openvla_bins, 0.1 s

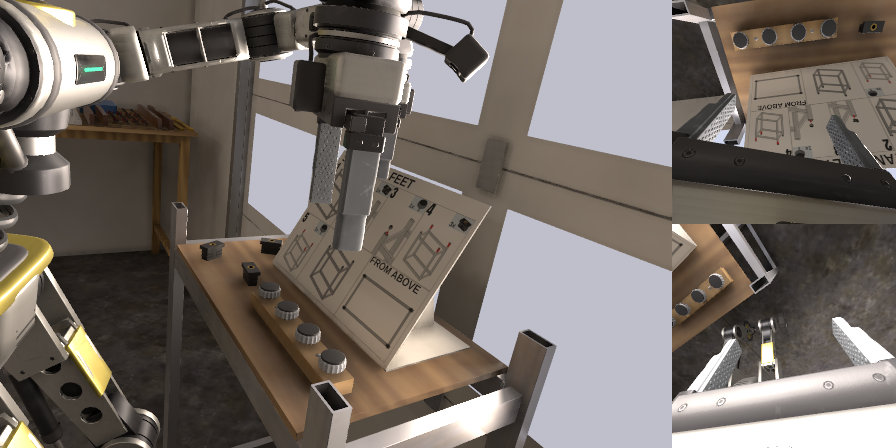R -2 -13 388, -14 94 30, 19 33 -93, 110. L 52 -94 699, -14 94 30, -19 -33 93, 110. Base. Camera 421, 14 -94 -30

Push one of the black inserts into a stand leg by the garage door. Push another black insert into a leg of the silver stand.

128 128 128 128 128 128 255 128 128 128 128 128 128 255 128 128 139
